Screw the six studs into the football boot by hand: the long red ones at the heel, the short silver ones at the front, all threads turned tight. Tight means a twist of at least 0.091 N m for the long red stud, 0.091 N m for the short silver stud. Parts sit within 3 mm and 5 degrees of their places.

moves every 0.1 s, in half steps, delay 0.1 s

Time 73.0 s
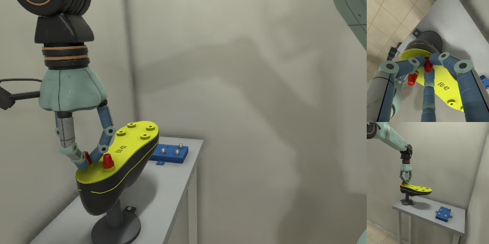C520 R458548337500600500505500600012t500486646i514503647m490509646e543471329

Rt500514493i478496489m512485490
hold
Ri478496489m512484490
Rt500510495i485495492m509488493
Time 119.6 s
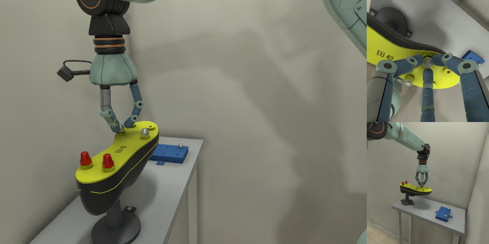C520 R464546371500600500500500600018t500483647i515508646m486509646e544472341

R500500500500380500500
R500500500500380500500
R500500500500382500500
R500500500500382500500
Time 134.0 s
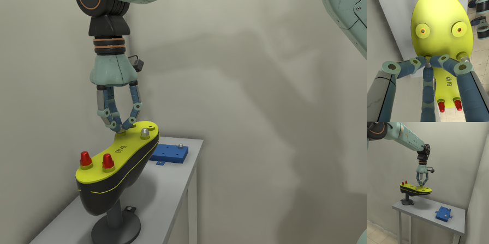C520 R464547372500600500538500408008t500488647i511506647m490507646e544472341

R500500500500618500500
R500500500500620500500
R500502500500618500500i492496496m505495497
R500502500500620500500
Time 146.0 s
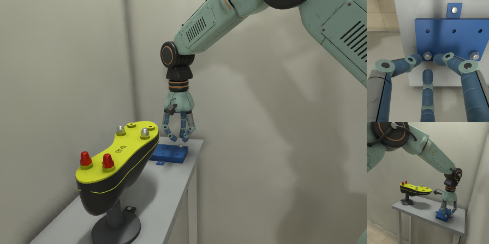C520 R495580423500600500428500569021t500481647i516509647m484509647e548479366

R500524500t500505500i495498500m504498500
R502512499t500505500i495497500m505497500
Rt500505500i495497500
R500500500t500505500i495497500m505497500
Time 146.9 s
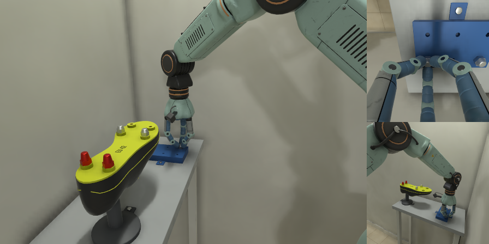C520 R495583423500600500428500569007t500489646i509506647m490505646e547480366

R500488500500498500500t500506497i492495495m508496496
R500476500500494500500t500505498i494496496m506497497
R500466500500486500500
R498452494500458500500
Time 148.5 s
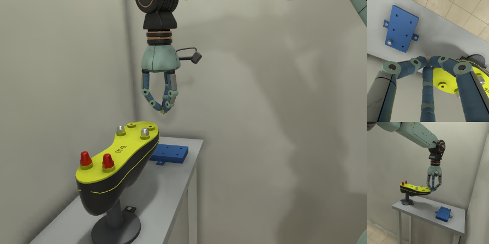C520 R484542393500600501488501401007t500489646i510506646m490506646e556464344

R477478440499394498500
R484486451499400498500
R487496464498412501500
R492508478498440501500
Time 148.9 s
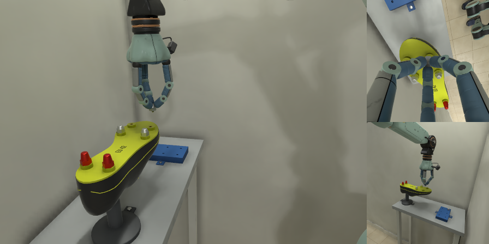C520 R480537381500600501561500421007t500489646i510506646m490506646e556463340

R496516493500468500500
R500514500500488500500t500506497i492495496m507496497
Rt500505498i494496497m505497498
Rm506497497
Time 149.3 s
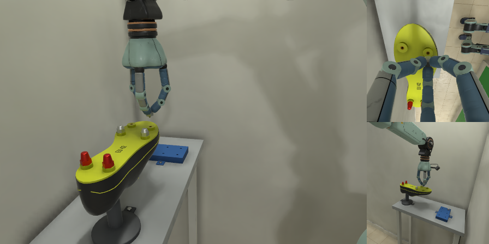C520 R479540379500600500577500436007t500489646i510506646m490506646e556463340

hold
R500502500
R500514500
R498524501
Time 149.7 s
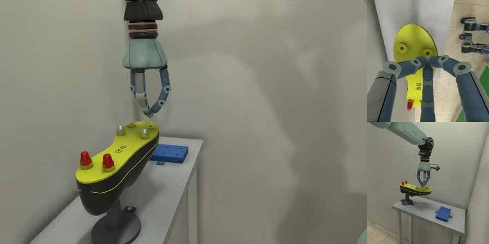C520 R479540379500600500577500436007t500489647i510506647m490506646e556463340

R498524501
R500518500
R502512499
R500508500
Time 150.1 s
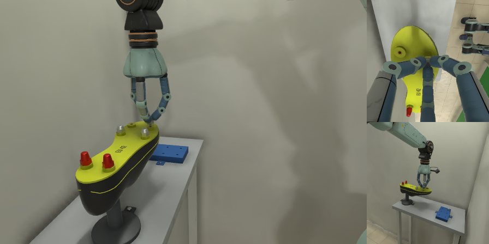C520 R479545379500600500577500436007t500489647i510506647m490506646e555464340

R500504500
R500502500
Rt500506497i493495496
Rt500507496i491495495m507495496
R500502500500508500500t500509495i489493493m510494494
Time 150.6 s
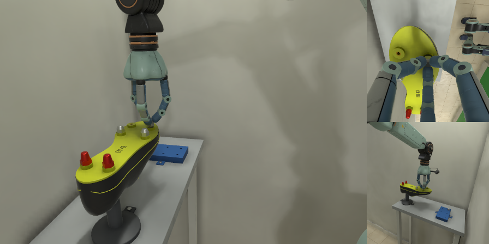C520 R479546379500600500577500436007t500489646i510506646m490506646e555464340

R500502500500550500500i488493493m511493494
R500502500500594500500t500509495
R500502500500614500500
R500502500498620501500
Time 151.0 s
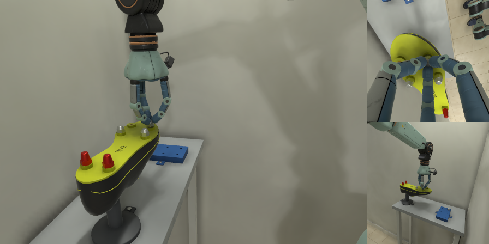C520 R479546379500600500529500404006t500489646i510505646m491506646e555464340

R500502500498620501500
R500502500500622500500
R500502500500620500500
R500502500500618500500
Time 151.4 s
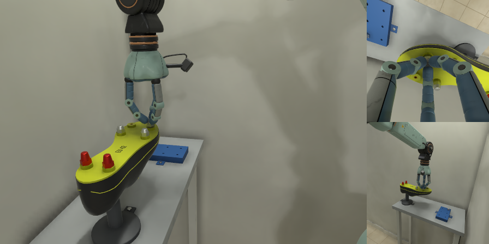C520 R479546379500600500442500418006t500489646i510505646m491506646e555464340

R500502500500620500500
R500502500500620500500
R500502500498620501500
R500502500498620501500
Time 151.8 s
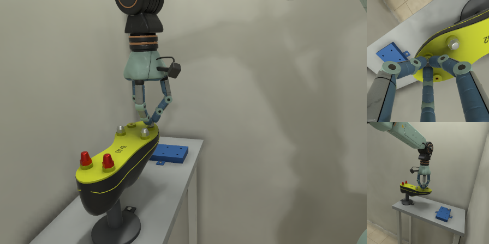C520 R479546379500600500400500494006t500489646i510505646m491506646e555464340

R500502500500620500500
R500502500500620500500
R500502500500618500500
R500502500500618500500i487495493m510492493
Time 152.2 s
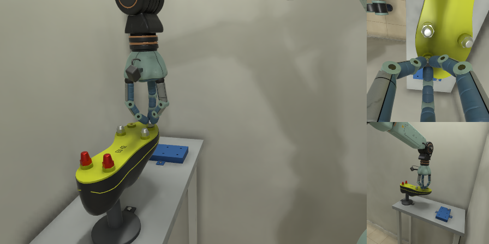C520 R479546379500600500434500575006t500489646i510505646m491506646e555464340

R500502500498620501500
R500502500500620503500
R500502500500620500500
R500502500500618500500
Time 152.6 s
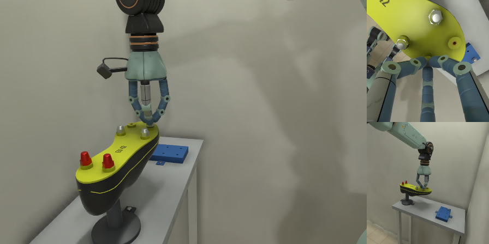C520 R479546379500600500518500598006t500489646i510505646m491505646e555464340

R498502501500618500500
R500502500500620500500
R500502500500620500500
R500502500500618500500
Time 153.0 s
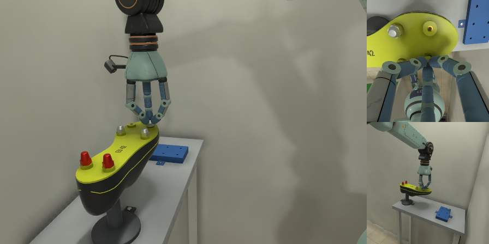C520 R479546379500600500588500548006t500489646i510505646m490505646e555464340

R500502500501620502500
R500502500501612502500t500507497i491496496m508494496
R500502500500566500500t500502499i497499499m503498499
R500502500500512500500t500499500i501501500m499501500
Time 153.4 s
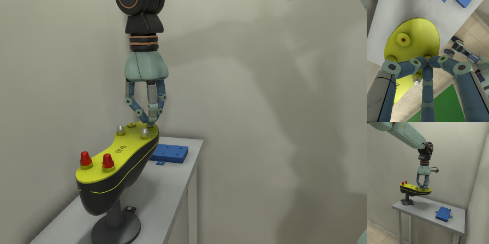C520 R479546379500600500597500476007t500489646i510505646m490505646e555464340

R500502500500452500500t500497500i503502500m497502500
R500502500500404500500t500496500i503502500m496502500
R498502501500384500500
R498500501500380500500i502501500m498501500
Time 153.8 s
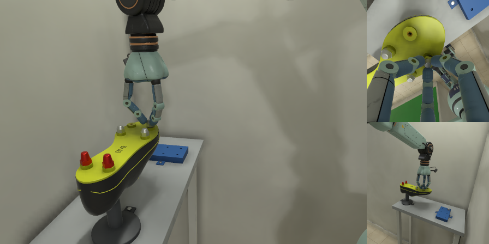C520 R479546379500600500594500534014t500485646i513507647m487507646e555464340

R500500500500382500500
R500500500502382499500t500499500
R500500500502382499500i501501500m499501500
R500500500499380498500t500499500
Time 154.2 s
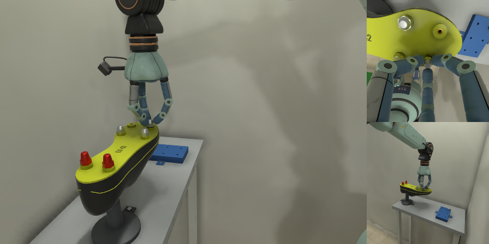C520 R479546379500600500533500594017t500484646i514508646m486508646e555464340

R500500500499380498500
R500500500500382500500i501500500
R500500500500382500500
R500500500500382500500
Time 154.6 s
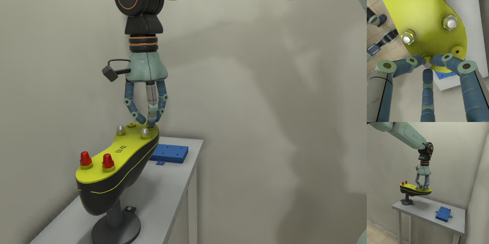C520 R479546379500600500447500584018t500483646i515509646m485509646e555464340

R500500500500380500500
R500500500500382500500
R500500500502380499500
R500500500502380499500
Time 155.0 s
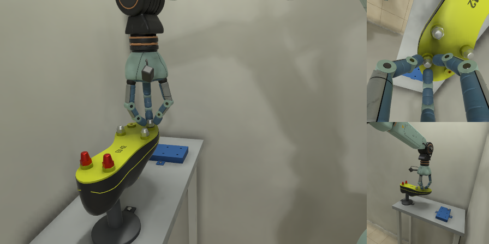C520 R479546379500600500401500510018t500483646i515508646m485509646e555464340

R500500500499382498500
R500500500499382498500
R500500500500382500500
R500500500500382500500
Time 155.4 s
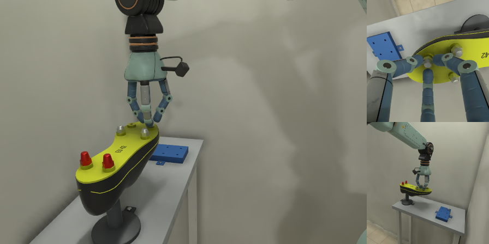C520 R479546379500600500430500429018t500483646i515508646m485509646e555464340

R500500500500382500500
R500500500502382499500
R500500500502382499500
R500500500500382500500t500504500i496498500m504498500
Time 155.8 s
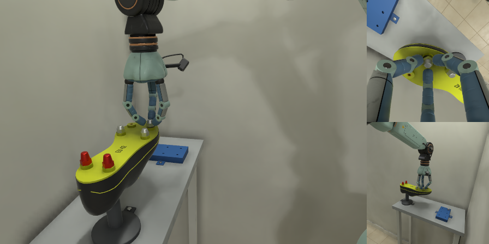C520 R479546379500600500513500401018t500483646i515508646m485509646e555464340

R500500500500384500500
R500500500500390500500t500504500i496498500m504498500
R500500500500432500500t500504500i496498500m504497500
R500500500500476500500t500500499i499499499m501499499
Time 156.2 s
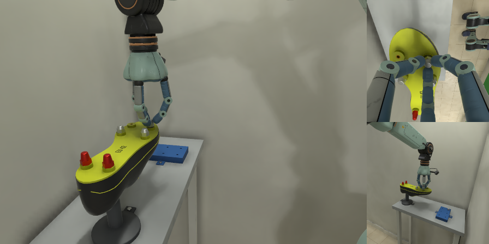C520 R479546379500600500576500435011t500487647i512507647m488507647e555464340

Rt500504498i494496497m506497497
Rt500505497i493495495m507497495
R500502500500510500500i494495496m507497496
R500502500500550500500m506498497
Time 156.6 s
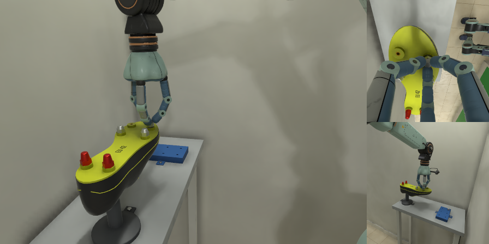C520 R479546379500600500575500434007t500488646i510506645m490505645e555464340

R498502501500594500500i496496498m505498498
R498502501500616500500i495497498
R500502500501620502500
R500502500501618502500
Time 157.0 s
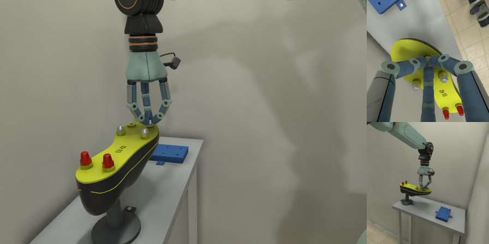C520 R479546379500600500506500400007t500488646i511505646m491507645e555464340

R500502500498620501500
R500502500498620501500i493498497m505495497
R500502500500618500500t500505498i492498497m505494497
R500502500500618500500t500506497i491498496m506493496
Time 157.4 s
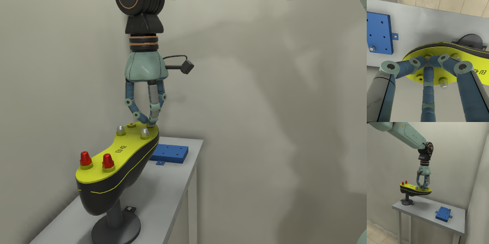C520 R479546379500600500426500433007t500488646i510505646m491506645e555464340

R500502500500620500500t500507497i490497496m507493496
R500502500498618501500i490497495m508493495
R500502500498620501500t500508496i489496494m509493494
R500502500500618500500
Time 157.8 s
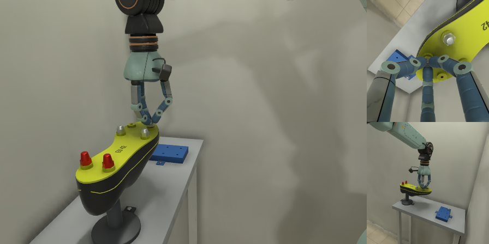C520 R479546379500600500401500517006t500489645i509505646m490506646e555464340

R500502500500620500500t500509496i488495494m511492493
R500502500500618500500t500510495i487494493m512491492
R500502500500620500500
R500502500500618500500
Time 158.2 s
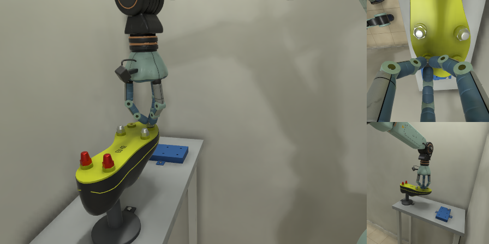C520 R479546379500600500452500588006t500489645i509505646m491506645e555464340

R500502500498618501500
R500502500500620503500
R500502500500618500500
R500502500500620500500
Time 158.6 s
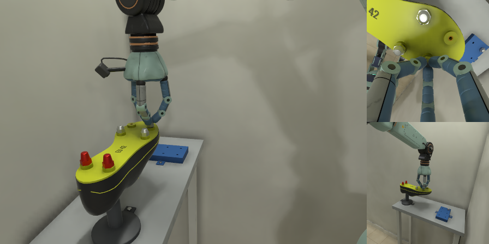C520 R479546379500600500539500592006t500489645i509505646m491506645e555464340

R500502500500620500500
R500502500500620500500
R500502500500620500500
R500502500500618500500i487495492m511490492
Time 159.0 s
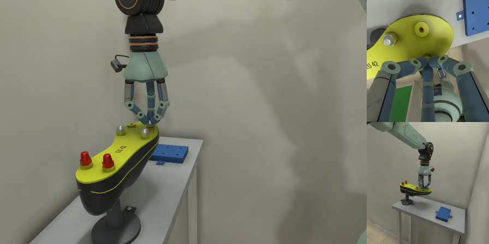C520 R479546379500600500596500526006t500489645i509505646m491506645e555464340

R500502500500610500500t500507497i490496495m509492495
R500502500500566500500t500502499i497499499m503497499
R500502500500512500500t500499500i501500500m499501500
R499502498500452500500t500497500i503502500m497502500
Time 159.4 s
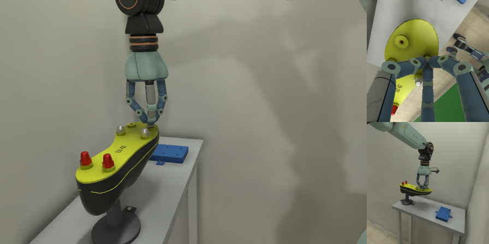C520 R479546379500600500597500477008t500488646i510505646m490506646e555464340

R500504500500404500500t500497500i503502500
R500502500500384500500
R500500500500382500500
R500500500500382500500t500499500i501501500
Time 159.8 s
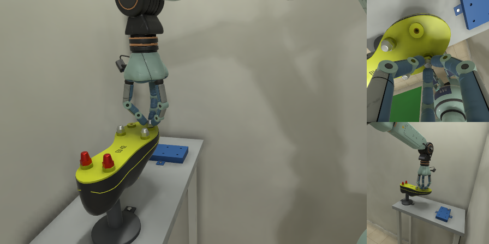C520 R479546379500600500584500554014t500485646i513507646m487508646e555464340

R500500500500382500500t500498500i502501500m499501500
R500500500500382500500m498501500
R500500500500382500500t500498501m498501501
R500500500500380500500i501501501
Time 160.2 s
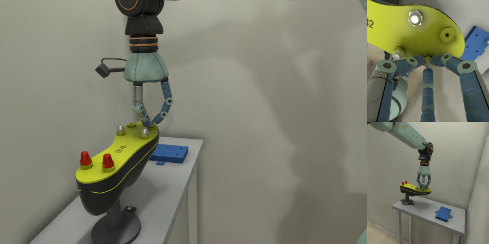C520 R479546379500600500511500599017t500483646i514508646m486508646e555464340

R498500501500380500500
R498500501500384500500
R500500500500382500500
R500500500500382500500
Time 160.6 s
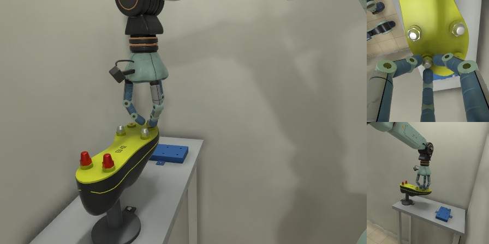C520 R479546379500600500428500570019t500483647i515509647m485509647e555464340

R500500500502382499500
R500500500502382499500
R500500500499384498500
R500500500499382498500
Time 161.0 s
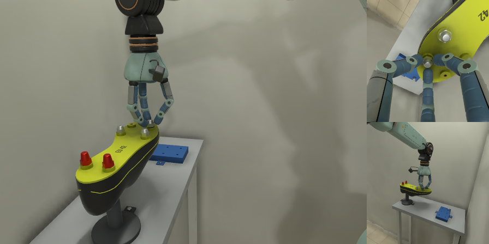C520 R479546379500600500401500488019t500483647i515509647m485509647e555464340

R500500500500380500500
R500500500500380500500
R500500500500382500500
R500500500502382499500
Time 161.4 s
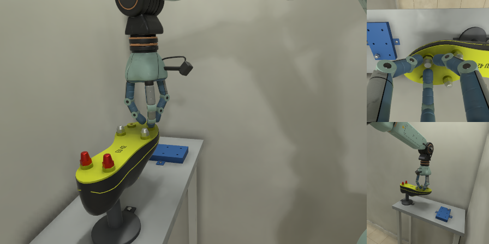C520 R479546379500600499447500415019t500483647i515509647m485509647e555464341

R500500500502382499500
R500500500500382500500
R500500500500380500500t500506500i495497500m505497500
R500500500500382500500
